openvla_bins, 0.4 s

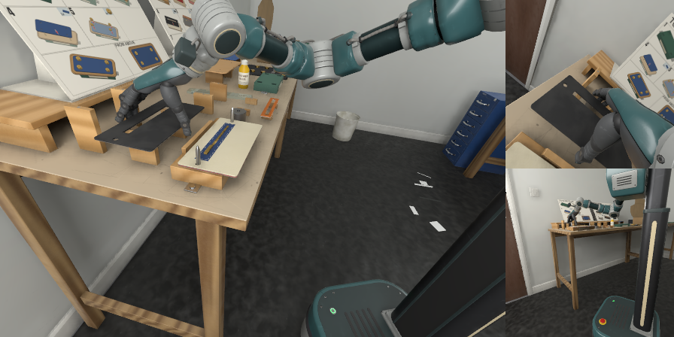R -192 -85 477, -17 79 58, -98 -21 -1, 96, tips 8 -11 122, 23 121 117, 3 111 121, -14 109 119, -28 112 97. Base. Camera 1075, 8 -82 -57

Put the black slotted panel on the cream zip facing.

133 118 121 128 128 128 255 127 128 128 128 128 128 128 128 128 128 128 128 128 128 128 128 128 128
